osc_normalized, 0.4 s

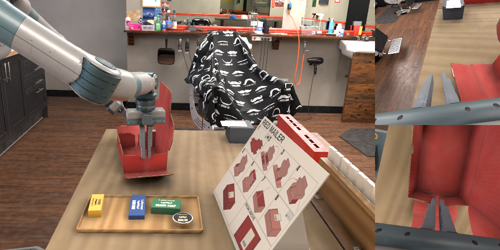R 571 -132 76, 0 -1 -100, 100 1 0, 9. L 597 300 47, 71 0 -70, 1 -100 1, 24. Base. Camera 397 -1377 594, 24 92 -31, 97 -24 3

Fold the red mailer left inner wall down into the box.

[0.000, 0.000, 0.000, 0.000, 0.000, 0.000, 0.81, -0.004, -0.063, 0.009, 0.000, 0.000, 0.000, 0.63, 0.000, 0.000, 0.000]
